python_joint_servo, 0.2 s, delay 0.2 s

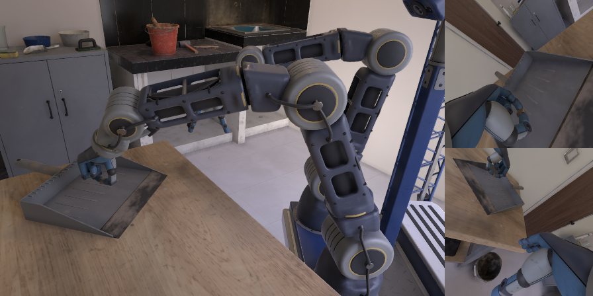R joints -1 -19 -5 122 1 40 -5, 546 -146 81, 0 0 -100, 100 0 0, 81, tips 13 -10 103, 18 89 104, 3 90 105, -11 90 102. L joints 8 18 7 87 19 42 -36, 756 101 50, 0 0 -100, -92 40 0, 4, tips 14 -26 90, 16 -47 91, 5 -37 55, -8 -35 49. Torso joints 294. Camera 464 690 451, 4 -89 -45, -100 -6 2
right.servo_j([-0.024, -0.326, -0.091, 2.128, 0.021, 0.695, -0.083])
right.gripper.move(0.081)
right.move_thumb(0.013, -0.010, 0.103)
right.move_index(0.018, 0.089, 0.104)
right.move_middle(0.003, 0.090, 0.105)
right.move_ring(-0.011, 0.090, 0.102)
left.servo_j([0.136, 0.309, 0.122, 1.526, 0.333, 0.741, -0.625])
left.gripper.move(0.004)
left.move_thumb(0.014, -0.026, 0.090)
left.move_index(0.016, -0.047, 0.091)
left.move_middle(0.005, -0.037, 0.055)
left.move_ring(-0.008, -0.035, 0.049)
torso.move(0.294)

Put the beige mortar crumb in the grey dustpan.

left.servo_j([0.153, 0.362, 0.152, 1.577, 0.371, 0.645, -0.694])
left.gripper.move(0.000)
left.move_thumb(0.014, -0.029, 0.089)
left.move_index(0.017, -0.044, 0.090)
left.move_middle(0.005, -0.037, 0.056)
left.move_ring(-0.008, -0.035, 0.048)
